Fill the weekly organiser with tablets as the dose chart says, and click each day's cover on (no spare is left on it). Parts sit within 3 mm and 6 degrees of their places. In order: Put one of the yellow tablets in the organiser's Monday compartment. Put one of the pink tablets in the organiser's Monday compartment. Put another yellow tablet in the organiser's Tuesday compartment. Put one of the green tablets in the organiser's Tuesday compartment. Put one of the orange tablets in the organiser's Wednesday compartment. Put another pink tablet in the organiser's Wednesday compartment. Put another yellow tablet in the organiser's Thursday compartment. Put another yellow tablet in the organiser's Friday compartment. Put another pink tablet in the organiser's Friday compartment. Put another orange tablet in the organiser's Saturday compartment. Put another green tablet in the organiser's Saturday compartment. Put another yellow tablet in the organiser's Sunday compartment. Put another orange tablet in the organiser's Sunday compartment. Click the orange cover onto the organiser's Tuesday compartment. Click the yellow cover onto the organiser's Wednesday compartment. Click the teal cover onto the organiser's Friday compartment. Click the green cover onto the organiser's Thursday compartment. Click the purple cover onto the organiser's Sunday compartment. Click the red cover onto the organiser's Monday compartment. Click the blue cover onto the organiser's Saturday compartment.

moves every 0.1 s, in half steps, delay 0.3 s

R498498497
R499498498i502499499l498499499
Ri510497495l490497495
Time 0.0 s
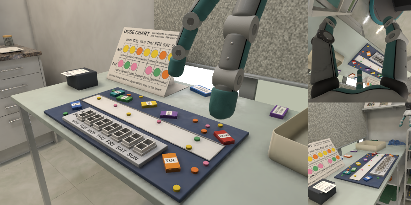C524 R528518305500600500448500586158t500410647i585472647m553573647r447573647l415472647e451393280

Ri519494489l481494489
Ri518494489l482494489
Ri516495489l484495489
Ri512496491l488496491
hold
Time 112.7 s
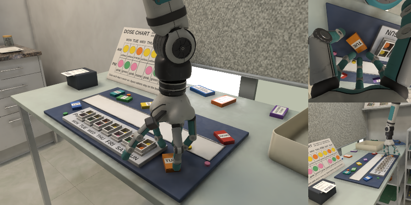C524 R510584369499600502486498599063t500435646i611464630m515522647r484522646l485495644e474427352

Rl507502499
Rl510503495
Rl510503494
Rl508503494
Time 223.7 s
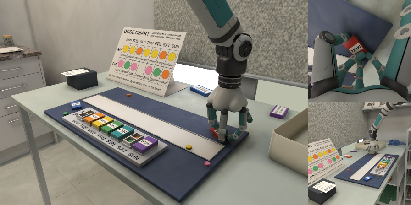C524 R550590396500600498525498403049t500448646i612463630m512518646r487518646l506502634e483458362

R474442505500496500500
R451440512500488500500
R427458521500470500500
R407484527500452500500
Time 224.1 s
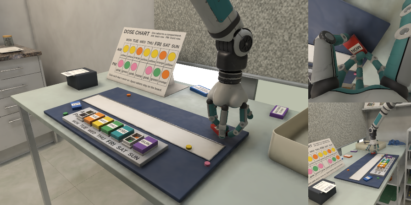C524 R549584396500600498525498403049t500448646i612463630m512518646r487518646l506502634e481450362

R399496527500440500500
R401498527500434500500
R401498527501434502500
R401498527501434502500
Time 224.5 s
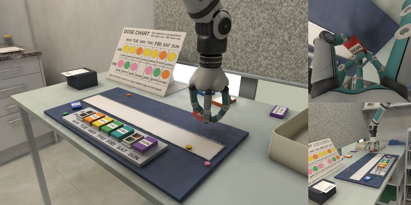C524 R532577401501600498551498414049t500448646i612463630m512518646r487518646l506502634e473437366

R401498527500432500500
R401500527500432500500
R401498527501434502500
R401498527499434503500
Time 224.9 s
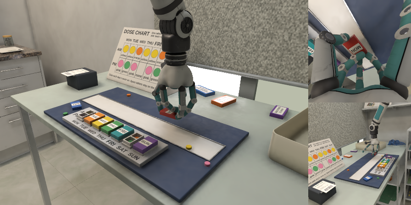C524 R510577408502600499587498450049t500448646i612463630m512518646r487518646l506502634e463429372

R400498525498434501500
R400500525500434500500
R403498526501434502500
R403498526501434502500
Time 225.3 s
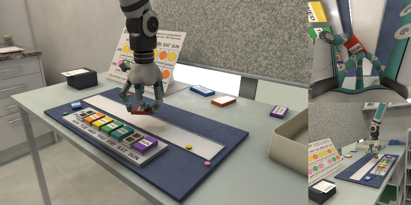C524 R488577414502600499600498500049t500448646i612463630m512518646r487518646l506502634e453425378

R403498526501434502500
R402498524501438502500
R409502524501452502500
R418506520501470502500
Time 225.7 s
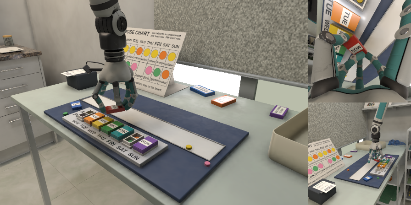C524 R467577421502600500587498549049t500448646i612463630m512518646r487518646l506502634e441422383

R444512515501486502500
R471516507
R489512500
hold
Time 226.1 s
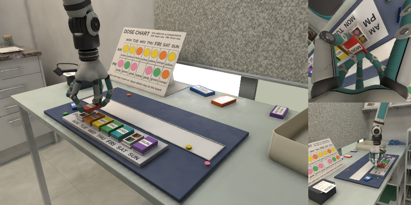C524 R447578426502600501567498574049t500448646i612463630m512518646r487518646l506502634e431422388

hold
hold
hold
hold
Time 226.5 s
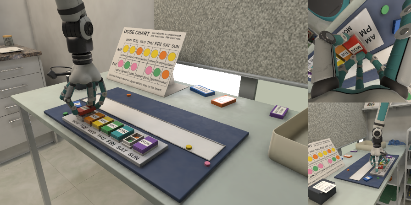C524 R445581427501600501567499574049t500448646i612463630m512518646r487518646l506502634e431424389

hold
R501498497
hold
R501498497
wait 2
R501502497
R503506497503498501500
R503510497
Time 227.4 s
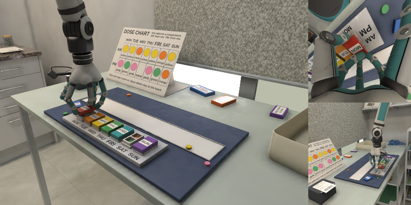C524 R445581427501600501567499574049t500448646i612463630m512518646r487518646l506502634e431424389

R500512496
R499512498
R499510498
R499512496
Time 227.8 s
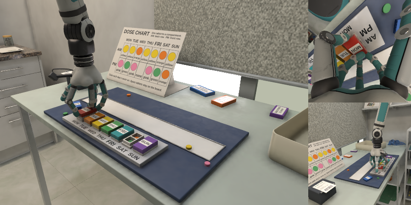C524 R446583427500600502567498575049t500448646i612463630m512518646r487518646l506502634e432425390

R500516496
R500518496
R499520496t500502501m502500502r500500502
R499518496t500503501m504500503r500499502l498500502
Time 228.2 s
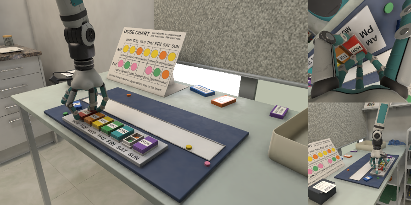C524 R446585427500600502566498575048t500448646i612463630m512518646r487518645l507502633e433427392

R499510498t500504501m504498502r500497501l494499506
R499500498t500505501m504497501r499496501l492498508
R499490496t500506500m505496500l490498509
R499490496t500508499m503495499r498496499l488498510
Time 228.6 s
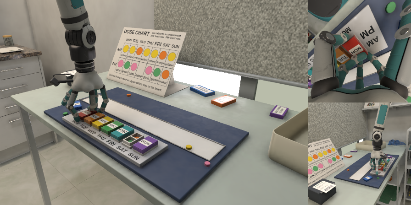C524 R446586427500600502567499575049t500447647i612463630m513519647r487519647l510503630e433428392

hold
hold
hold
hold
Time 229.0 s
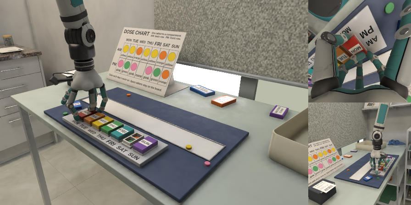C524 R446585427500600502566498575051t500448648i612463630m516519649r485519648l506503633e433427391

Rt500477498m501508499r497507499l502499499
Rt500471498m500509499r498507499l503499499
Rt500471497m499510499r498507499l504499498
Rt500494499m499501499r500501499l502500499
Rt500509500m500496499r501497499l499500500
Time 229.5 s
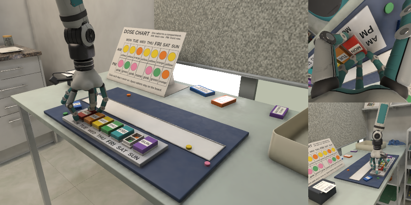C524 R446585427500600502566498575068t500431647i612463630m516524648r484523647l506502634e433427391

Rt500513501m500494499
Rt500510501r501497500
hold
hold
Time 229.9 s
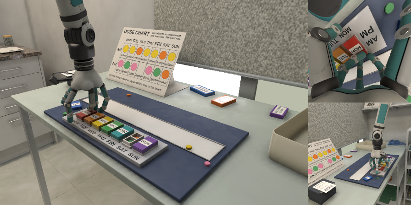C524 R446585427500600502567498575069t500429646i612463630m516524647r484523646l508502633e433427391

R498478501m500499500
R495460504500506500500t500501500l500501500
R486464509500530500500
R479476519500554500500
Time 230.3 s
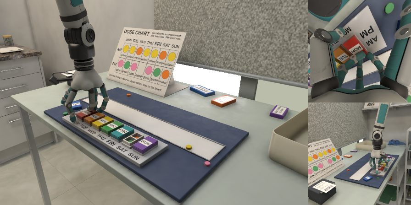C524 R446584427500600502567498575064t500434647i612463630m516522646r485522647l507501633e432426391

R476486526500568500500
R476494526500574500500
R477496524500576500500
R479496523500576500500
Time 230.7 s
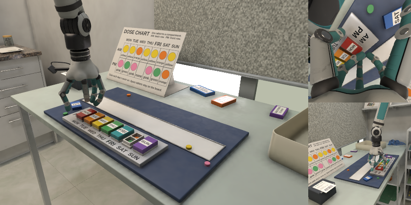C524 R442578431501600502588498547063t500435647i612463630m516522646r485521647l507502633e428423389

R478498521500576500500
R478498521500576500500
R476498522500576500500
R476498522500576500500
